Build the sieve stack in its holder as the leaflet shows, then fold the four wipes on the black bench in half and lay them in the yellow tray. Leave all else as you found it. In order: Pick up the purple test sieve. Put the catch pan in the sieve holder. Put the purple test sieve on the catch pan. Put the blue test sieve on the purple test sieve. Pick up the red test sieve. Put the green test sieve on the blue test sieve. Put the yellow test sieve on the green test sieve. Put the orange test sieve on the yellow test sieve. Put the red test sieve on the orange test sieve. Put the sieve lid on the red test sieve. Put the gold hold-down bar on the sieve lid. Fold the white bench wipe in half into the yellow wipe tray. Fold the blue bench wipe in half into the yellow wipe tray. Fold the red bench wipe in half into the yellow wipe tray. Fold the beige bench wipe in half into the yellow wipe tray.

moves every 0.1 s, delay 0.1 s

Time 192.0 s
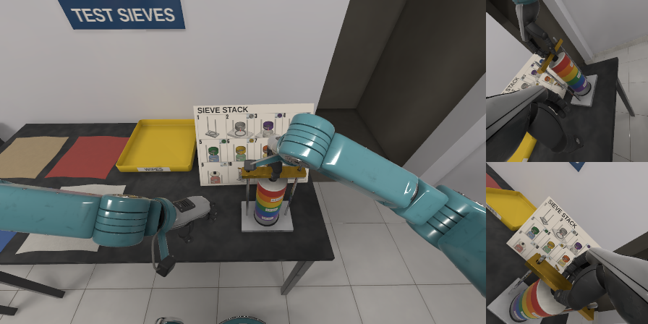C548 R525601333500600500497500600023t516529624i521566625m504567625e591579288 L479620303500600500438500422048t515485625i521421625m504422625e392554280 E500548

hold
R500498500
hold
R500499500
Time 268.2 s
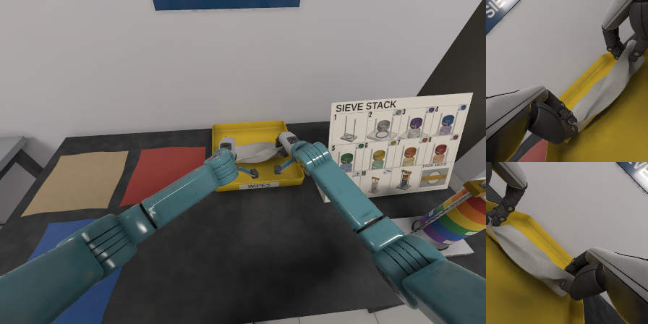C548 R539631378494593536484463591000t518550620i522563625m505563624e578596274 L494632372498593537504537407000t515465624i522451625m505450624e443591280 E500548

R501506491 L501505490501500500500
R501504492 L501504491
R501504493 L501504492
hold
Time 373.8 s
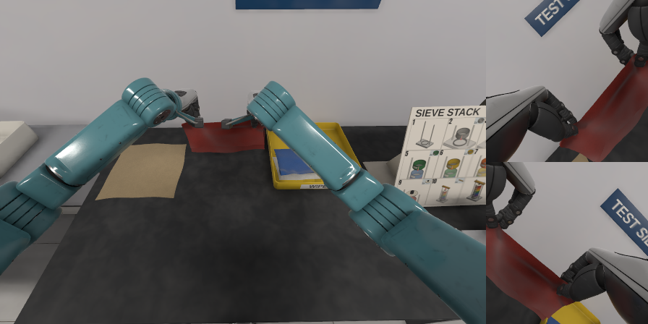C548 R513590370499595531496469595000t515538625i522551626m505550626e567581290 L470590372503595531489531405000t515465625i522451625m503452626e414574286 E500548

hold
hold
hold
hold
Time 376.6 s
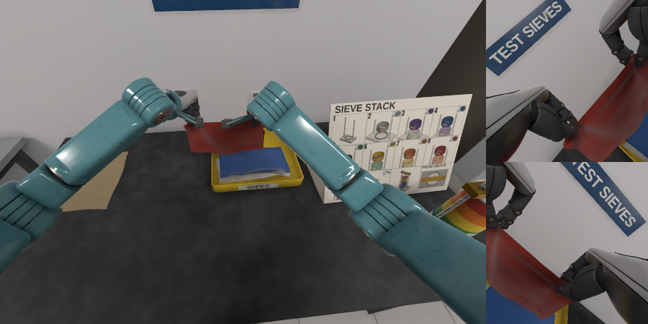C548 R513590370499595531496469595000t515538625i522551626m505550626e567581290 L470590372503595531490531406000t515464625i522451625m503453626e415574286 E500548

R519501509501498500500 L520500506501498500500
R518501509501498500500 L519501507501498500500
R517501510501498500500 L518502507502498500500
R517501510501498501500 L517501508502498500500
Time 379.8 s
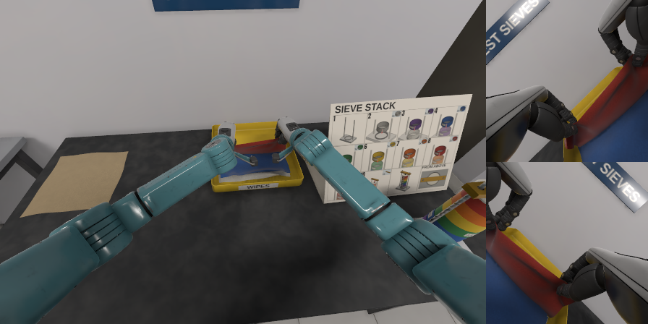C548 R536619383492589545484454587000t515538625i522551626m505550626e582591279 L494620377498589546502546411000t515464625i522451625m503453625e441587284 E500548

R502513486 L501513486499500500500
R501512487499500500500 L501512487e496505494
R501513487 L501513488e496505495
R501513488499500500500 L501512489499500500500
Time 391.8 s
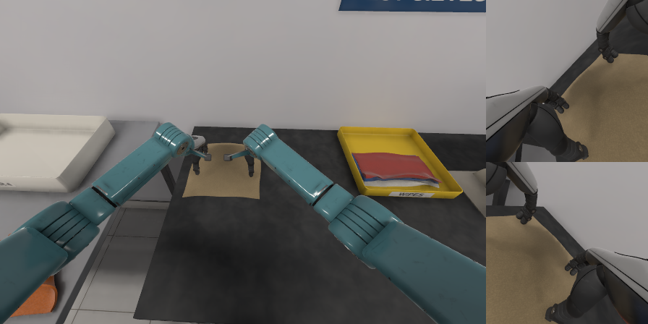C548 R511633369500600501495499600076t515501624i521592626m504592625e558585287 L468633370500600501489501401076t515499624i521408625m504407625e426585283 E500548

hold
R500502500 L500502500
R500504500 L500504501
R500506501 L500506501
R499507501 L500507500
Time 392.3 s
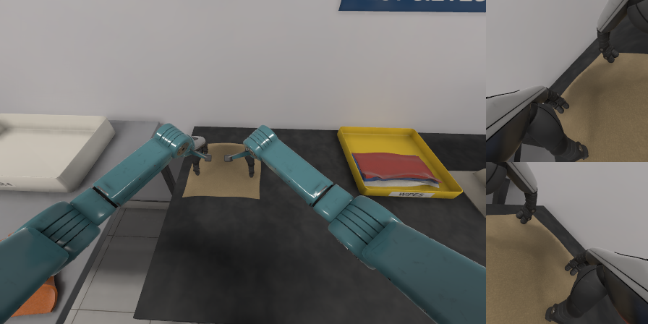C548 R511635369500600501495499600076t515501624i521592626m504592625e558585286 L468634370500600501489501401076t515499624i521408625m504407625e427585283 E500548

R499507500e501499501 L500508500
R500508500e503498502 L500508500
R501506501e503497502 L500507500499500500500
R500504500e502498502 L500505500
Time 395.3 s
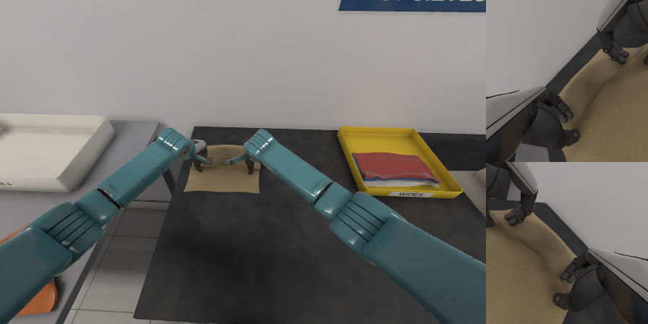C548 R511638369500600500495500600031t515523624i521567625m504571625e559583288 L468638371500600500489500401023t516473624i521436624m504434624e428586283 E500548

Ri500505500 Lm500501501
Li500499500
R500501500t500496500i500503500 L500501501m500502500
Ri500501500 Li500500501
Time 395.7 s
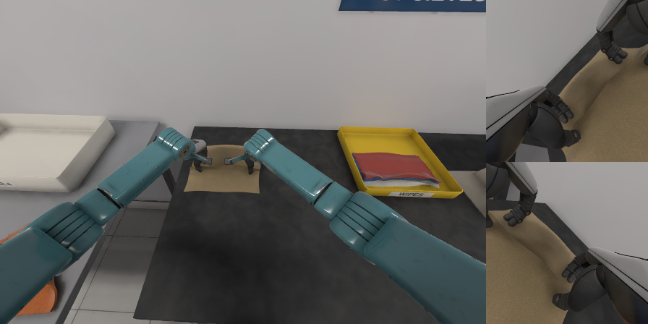C548 R511638369500600500495500600035t515522625i521573625m504572625e558583288 L468638371500600500489500401024t515475624i521436625m504435625e428586283 E500548

Ri500499500 L500501500i500501500
hold
Lt500499500
hold
Rt500502500i500498500m500497500 Lt500498500i500502500m500501500
Rt500505500i500495500m500495500 Lt500494499i500504499m500502499
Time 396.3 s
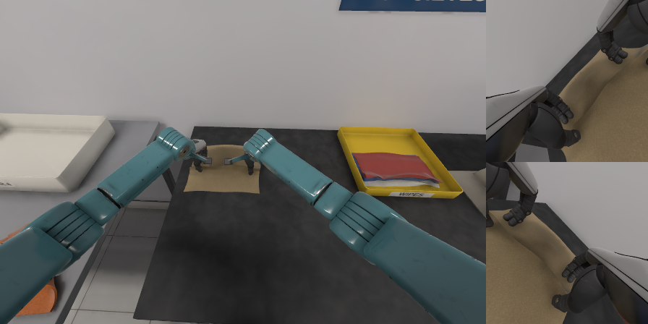C548 R511638369500600500495500600037t515520624i521573625m504572625e558583288 L468638371500600500489500401023t515474624i521436625m504436625e428586283 E500548

L500501499t501491498i500507498m500503499
Rt500505500i500495500m500495500 Lt501492498m500503499
R500501500t500506500i500495500m500495500 L500500499
R500501499i500495500m500495500 L500500499t500497500i500502500m500502500
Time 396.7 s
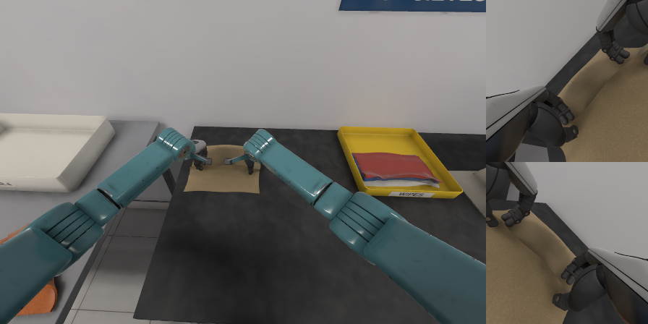C548 R511638369500600500495500600029t515523625i521567625m504566625e559583288 L468638370500600500489500401010t516466622i521442623m504439624e428586283 E500548

Rt500507500i500495500m500495500 L500500499
Rt500507499i500495500m500495500 L500500499t500498500i500502500m500502500
Rt500508499i500495500m500495500 Lt500497500i500502500m500502500
Rt500507499i500495500m500495500 Lt500497499i500502500m500503500
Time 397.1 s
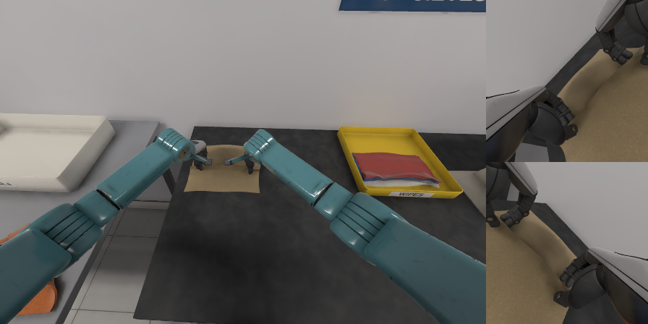C548 R511638368500600500495500600018t515527625i521561625m504560625e559584288 L468638370500600500489500401006t516464622i521444623m504442624e428586283 E500548

Ri500494500m500495500 Li500502500
Rt500505500i500494500m500495500 Lt500498500i500503500m500502500
R500501499t500504500i500493499m500495500 Lm500502500
Rt500504500i500492499m500494500 Lt500498500
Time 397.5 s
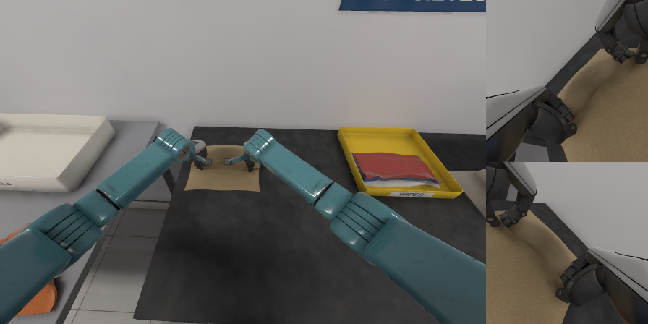C548 R511638369500600500495500600006t515534624i521556626m504554626e559584287 L468638370500600500489500401001t516462622i521446624m504444624e428586283 E500548

Rt500505500i500493499m500494500 Lt500497499i500503499m500502499
Rt500505500i500494499m500498499 Lt500496499m500502500
Rt500506500
Rt501505499m501495498
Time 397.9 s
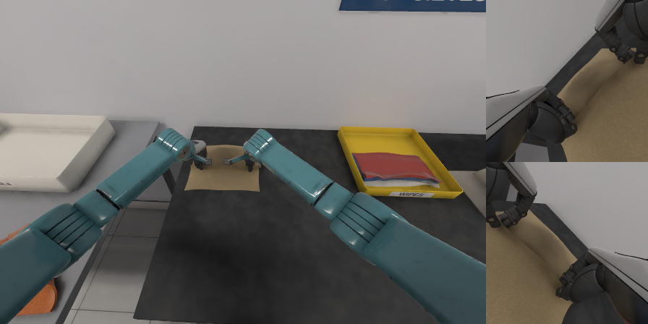C548 R511638368500600501495499600001t515535625i522550626m504552627e559584288 L468638370500600500489500401000t516461623i521447624m504446624e428586283 E500548

Rt501509497i499494498m501493498 Li499504499m500502499
Rt501513495i498491496m501492497
hold
Lt500495499
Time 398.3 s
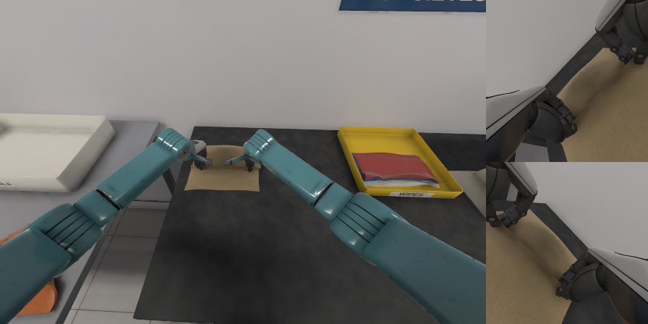C548 R511638368500600500495500600000t515536625i521549625m504548625e559584287 L468638370500600500489500401000t516462623i520447624m504446624e428586283 E500548

Rt501513496
L500500500
R501497500 L500496500i500504499m500502500
R501492500 L500491500
R500487500 L500487500t500494498i500505498m500503499
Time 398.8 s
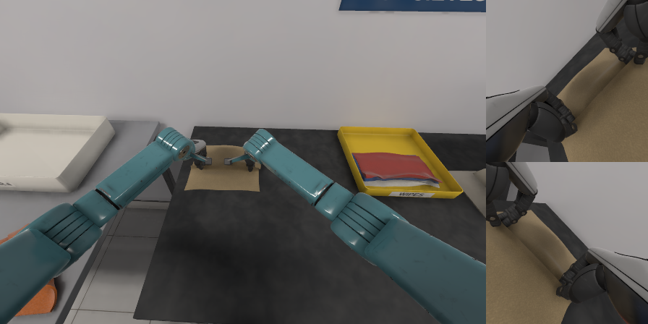C548 R511637368500600500495500600000t515537625i521549625m504548625e559584287 L468637369500600500489500401000t516462623i520447625m504447625e428586283 E500548

R499485500 L499486500
R499483500 L500484500501499500500
R500481500501501500500 L500481500502499500500
R500478500503500500500 L500479500503500499500
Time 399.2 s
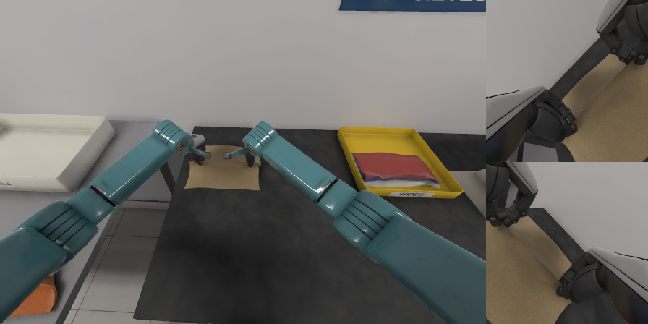C548 R511630368500600500495500600000t515537625i521549625m504548625e560583288 L468630369500600501489501401000t516462623i521447624m504447624e426585283 E500548

R500477500504500500500 L500477500504500499500
R500475500505500500500 L500475500504500500500
R500473500505500500500 L500473500504500500500
R501472501505500500500 L499472500505500499500
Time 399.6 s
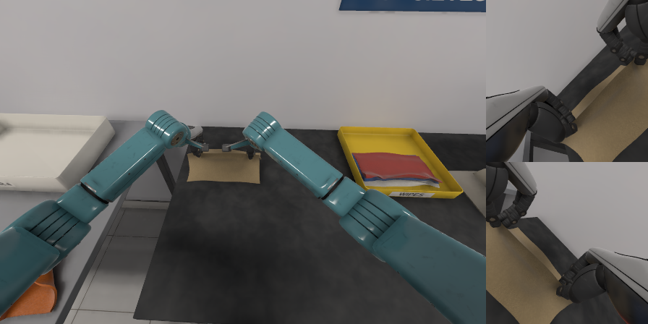C548 R511620368500600507495493600000t515537625i521549625m504548625e563583289 L468620370501600507489507401000t516462623i521447624m504447624e423584283 E500548

R501472501505500500500 L499472500505500499500
R500472500506500500500e507495504 L500472500506500499500
R500473500506500501500 L500472501507500499500
R500475501506500500500 L500474501507500500500
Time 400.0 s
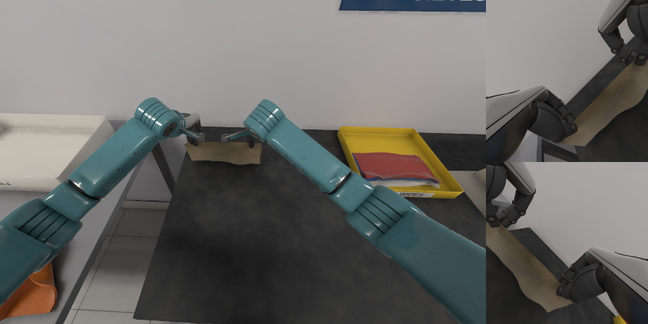C548 R511607369499599516496484599000t515537625i521549625m504548625e566581290 L468607370502599516490516402000t516462623i521447624m504447624e420582283 E500548

R500476502506500500500 L500476501506500500500e494494502
R500479502506500500500 L500479501505500499500e494494502
R500481501505500500500 L500481502505500499500
R500483501504500500500 L500484502504500500500
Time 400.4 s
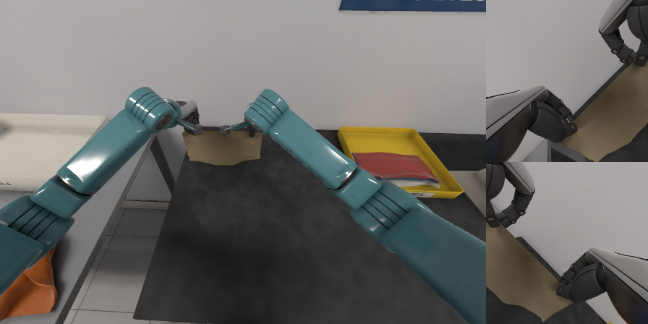C548 R511597370499597524496476597000t515537625i521549625m504548625e567580291 L468597371503597524490524404000t516462623i521447624m504447624e418580283 E500548

R500485501504500500500 L500485501504500500500
R500487501504500500500 L500487501503500499500
R500489501503500500500 L500489501503500499500
R501494501 L500493501
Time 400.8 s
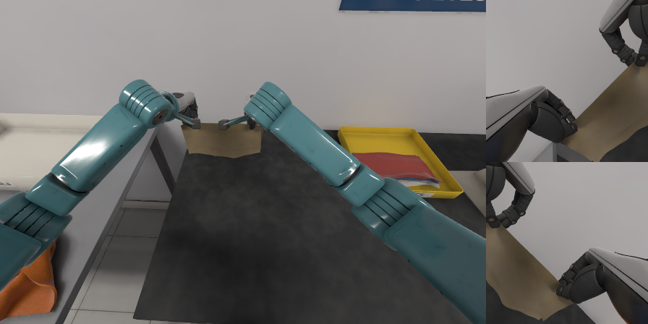C548 R511591370499595530496470595000t515537625i521549625m504548625e568578292 L468591372503595529490530405000t516462623i521447624m504447624e417579284 E500548

L500498500
Li500505499
R500500500
hold
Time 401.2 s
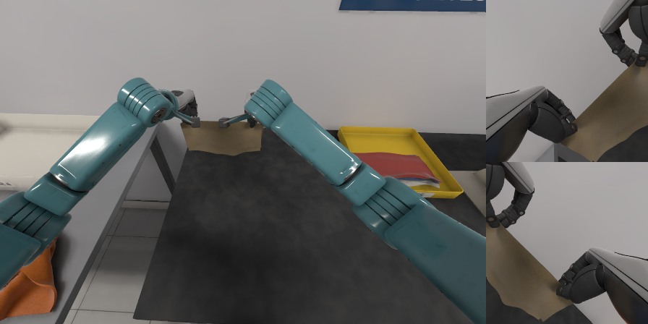C548 R511590370499595531496469595000t515537625i521549625m504548625e568578292 L468590372504595531490531405000t516462623i521448625m504448624e417579284 E500548

Lt500493498
hold
hold
Li499505498
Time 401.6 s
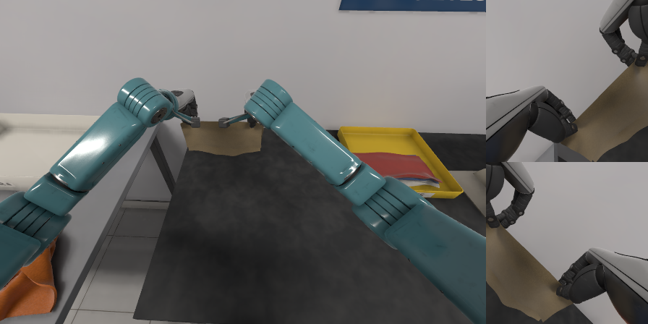C548 R511590370499595530496470595000t515537625i521549625m504548625e568578292 L468590372504595531490531405000t516462624i521448625m504448624e417579284 E500548

Lm500503500
hold
hold
Lt500492498i500506498
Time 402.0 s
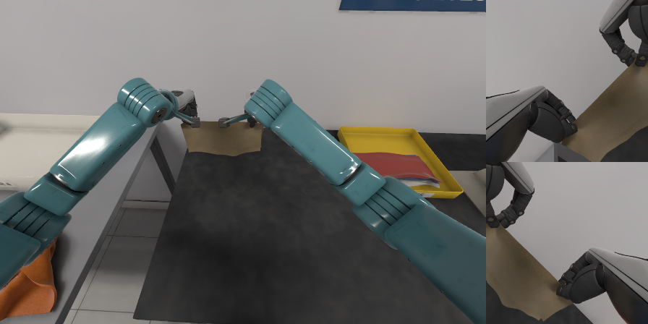C548 R511590370499595530496470595000t515537625i521549625m504548625e568578292 L468590372504595531490531405000t516462624i520448625m504448625e417579284 E500548

B500495499
B500486497
Lt500491497m501503498 B500476495
B501466493
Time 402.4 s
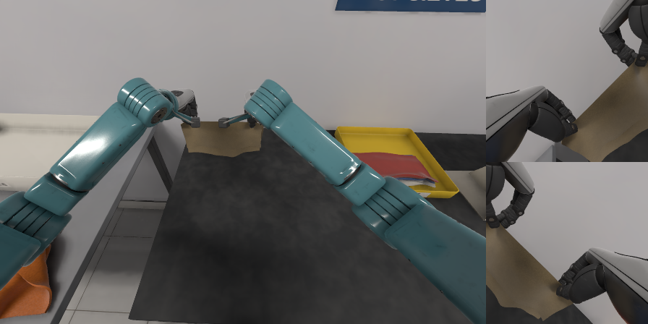C548 R511590370499595530496470595000t515537625i521549625m504548625e567578292 L468590372504595531490531405000t516462624i521448625m504448625e416579284 E500548

B501458491
Li499507498m500503499 B500451489
B500445488
B500439487
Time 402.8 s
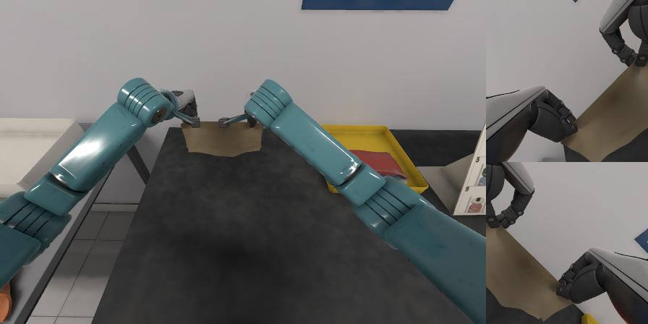C548 R511590370499595530496470595000t515537625i521549625m504548625e565578292 L468590372504595531490531405000t516462624i521448625m504449625e414579283 E500548

Lm500503499 B501436486
B501434486
B500433486
B500434486
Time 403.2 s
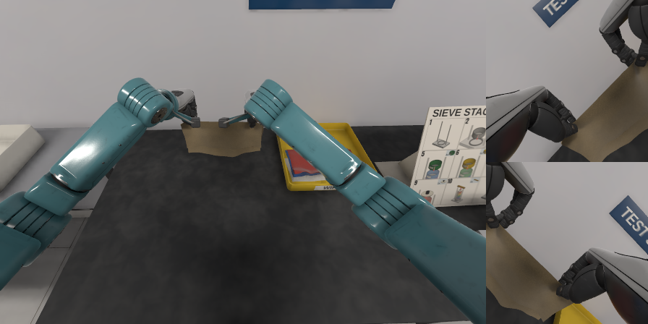C548 R511590370499595530496470595000t515537625i521549625m504548625e564578292 L468590372504595530490531405000t516463624i520449625m504449625e413579283 E500548

B500437486
B500441487
B500446488
B501452490
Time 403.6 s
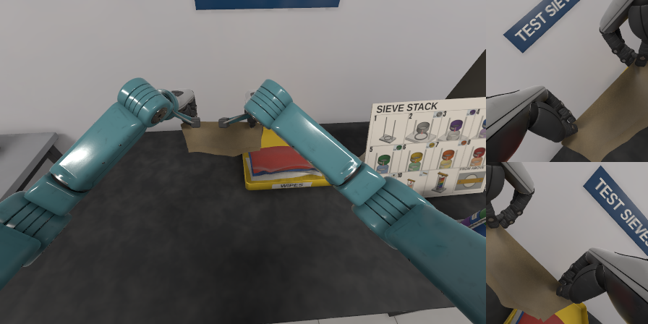C548 R511590370499595530496470595000t515537625i521549625m504548625e564578292 L468590372503595531490531405000t516463624i520449625m504449625e413579283 E500548

B501459491
B500467493
B500477495
B500487497
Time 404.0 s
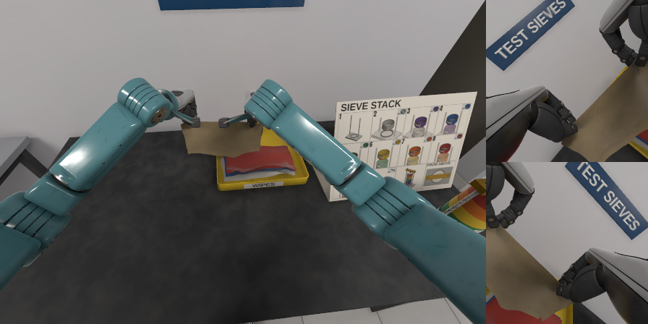C548 R511590370499595530496470595000t515537625i521549625m504548625e566578292 L467590372503595530490531405000t516463624i520449626m504449625e415579284 E500548

hold
hold
hold
hold
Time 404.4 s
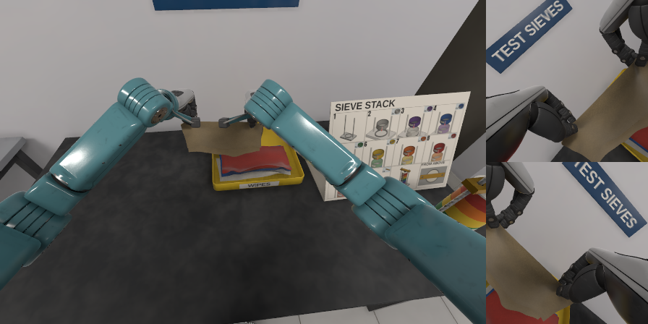C548 R511590370499595530495470595000t515537625i521549625m504548625e568578292 L468590372504595531490531405000t516463624i520449626m504449625e417579284 E500548

hold
R500500500
hold
hold
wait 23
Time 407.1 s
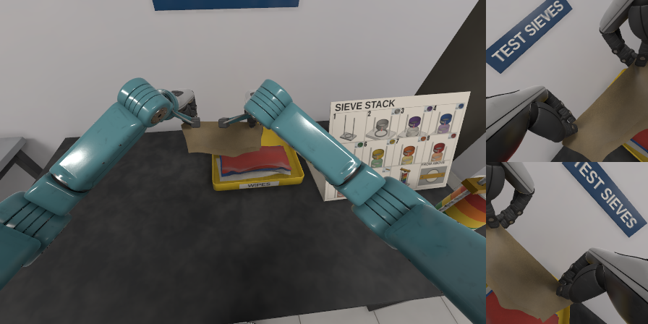C548 R511590370499595530496470595000t515537625i521549625m504548625e568578292 L468590372504595531490531405000t516462624i520449626m504449625e417579284 E500548

hold
hold
hold
hold
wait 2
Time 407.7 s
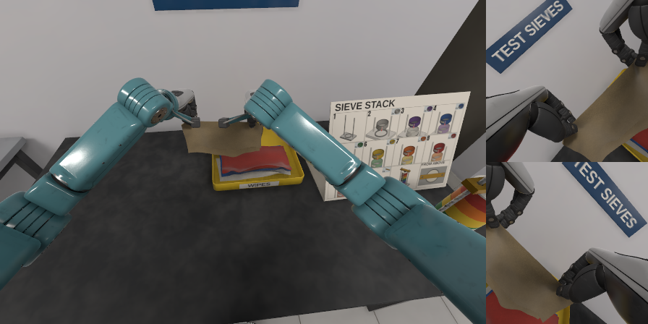C548 R511590370499595530496470595000t515537625i521549625m504548625e568578292 L468590372504595531490531405000t516462624i520449625m504449625e417579284 E500548

hold
hold
hold
hold
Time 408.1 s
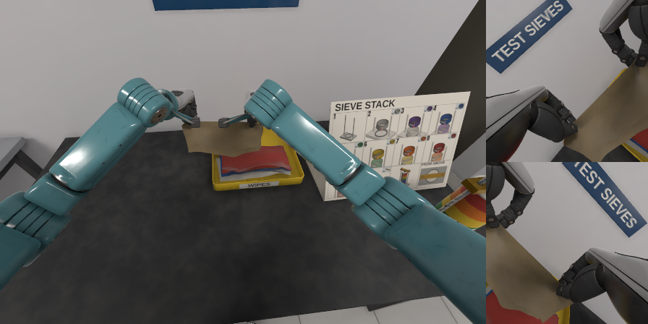C548 R511590370499595530496470595000t515537625i521549625m504548625e568578292 L468590372504595531490531405000t516462624i520449625m504449625e417579284 E500548

hold
hold
hold
hold
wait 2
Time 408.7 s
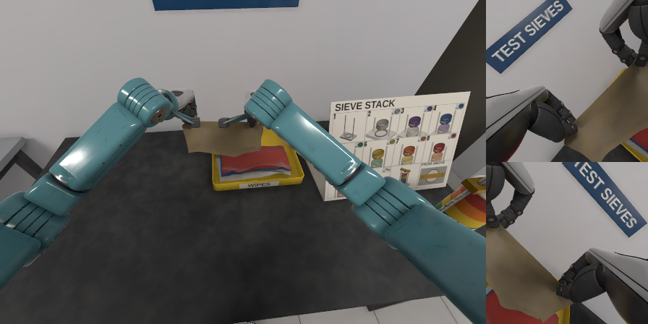C548 R511590370499595530496470595000t515537625i521549625m504548625e568578292 L468590372504595531490531405000t516462624i520449625m504449625e417579284 E500548

hold
hold
hold
hold
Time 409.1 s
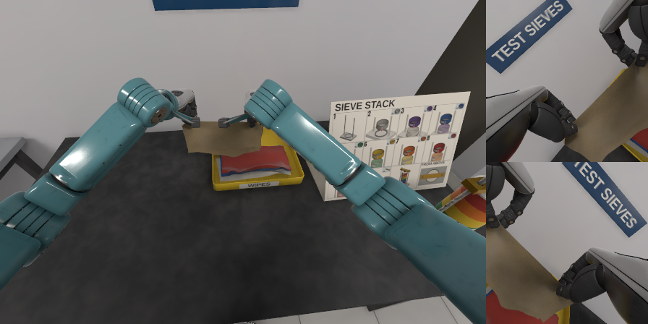C548 R511590370499595530496470595000t515537625i521549625m504548625e568578292 L468590372504595531490531405000t516462624i520449625m504449625e417579284 E500548

hold
hold
hold
hold
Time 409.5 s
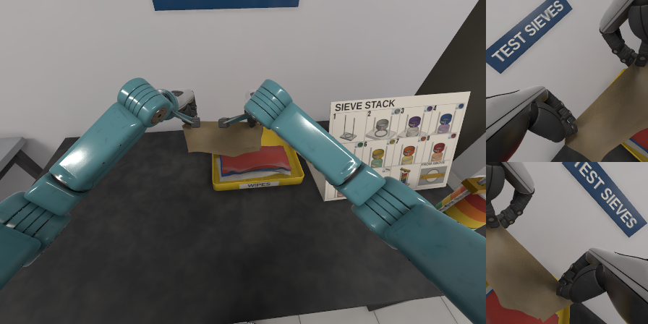C548 R511590370499595530496470595000t515537625i521549625m504548625e568578292 L468590372504595531490531405000t516462624i520449625m504449625e417579284 E500548

hold
hold
hold
hold
hold
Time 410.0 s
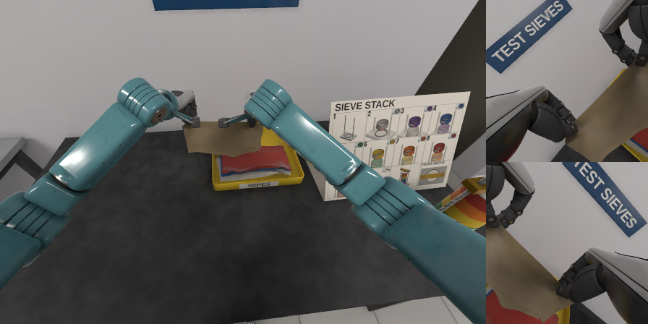C548 R511590370499595530496470595000t515537625i521549625m504548625e568578292 L468590372504595531490531405000t516462624i520449625m504449625e417579284 E500548

hold
hold
hold
hold
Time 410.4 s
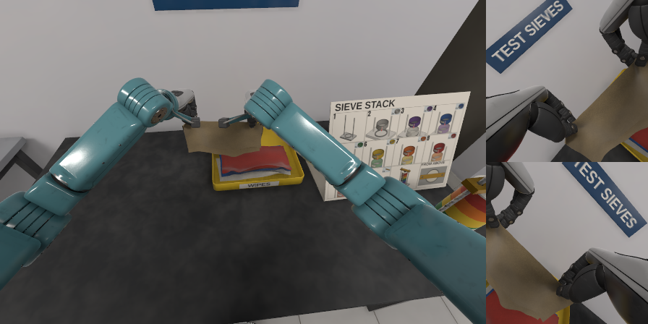C548 R511590370499595530496470595000t515537625i521549625m504548625e568578292 L468590372504595531490531405000t516462624i520449625m504449625e417579284 E500548

hold
hold
hold
hold
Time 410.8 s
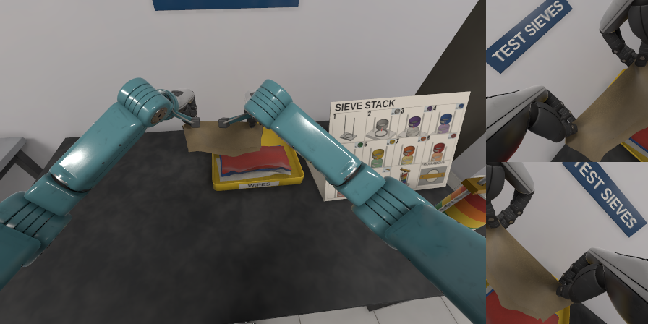C548 R511590370499595530496470595000t515537625i521549625m504548625e568578292 L468590372504595531490531405000t516462624i520449625m504449625e417579284 E500548

hold
hold
hold
hold
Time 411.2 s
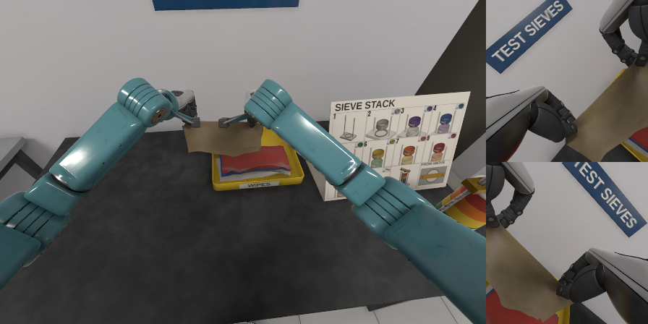C548 R511590370499595530496470595000t515537625i521549625m504548625e568578292 L468590372504595531490531405000t516462624i520449625m504449625e417579284 E500548

hold
hold
hold
hold
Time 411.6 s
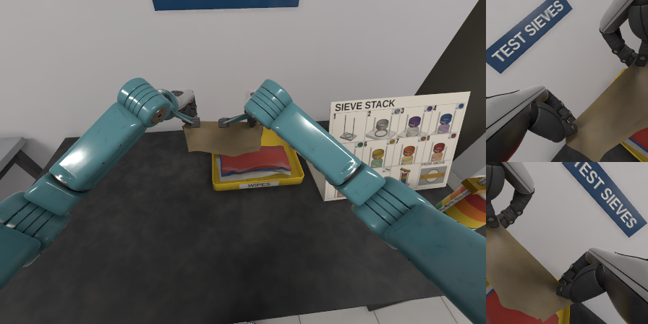C548 R511590370499595530496470595000t515537625i521549625m504548625e568578292 L468590372504595531490531405000t515462624i520449625m504449625e417579284 E500548

hold
hold
hold
hold
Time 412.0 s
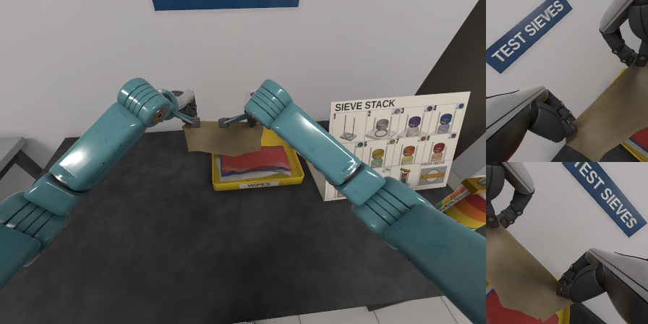C548 R511590370499595530496470595000t515537625i521549625m504548625e568578292 L468590372504595531490531405000t515462624i520449625m504449625e417579284 E500548

hold
hold
hold
hold
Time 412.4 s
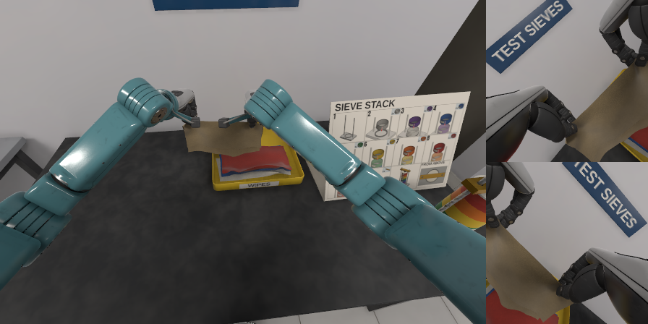C548 R511590370499595530496470595000t515537625i521549625m504548625e568578292 L468590372504595531490531405000t515462624i520449625m504449625e417579284 E500548

hold
hold
hold
hold
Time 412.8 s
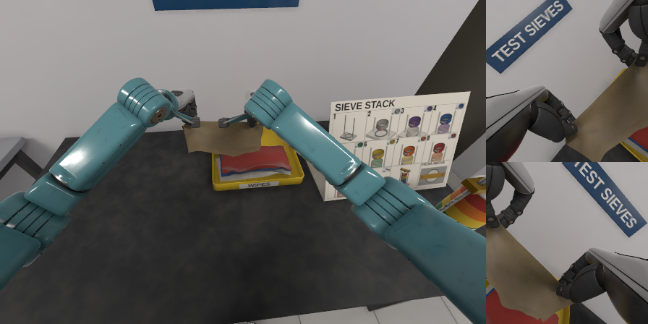C548 R511590370499595530496470595000t515537625i521549625m504548625e568578292 L468590372504595531490531405000t515462624i520449625m504449625e417579284 E500548

hold
R507500503500499500500 L508500502501499500500
R514500507501498500500 L515500504
R518501509 L518500506501498500500
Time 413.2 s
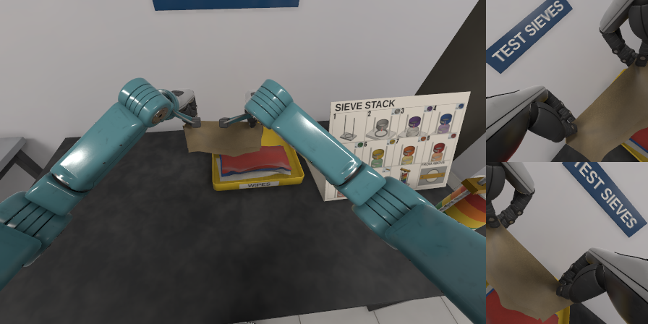C548 R512590371499595531495469595000t515537625i521549625m504548625e569578292 L469590372503595531491531405000t515462624i520449625m504449625e418579284 E500548

R516501509501498501500 L518501507501498500500
R515501510502498501500 L516502507501498500500
R515501510502498500500 L516501507502498500500
R515501511501498500500 L516500508502498500500
